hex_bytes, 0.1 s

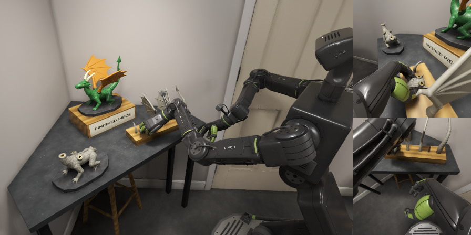R 185 692 835, -34 78 -52, -51 32 80, 40, tips 15 20 124, 23 74 125, 6 74 125, -10 40 66, -21 39 60. L -102 717 950, -32 86 39, 78 0 62, 23, tips 15 -26 124, 24 -64 125, 6 -63 123, -10 -40 61, -21 -40 55. Base. Camera 771, 4 55 83, 100 -8 0

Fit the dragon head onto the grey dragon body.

80080080080080080095280080080080080080080080080080080080080080080080D8027EC800800800EA48008008008008008008008008008017FB7EC7FE7F97F3800800800
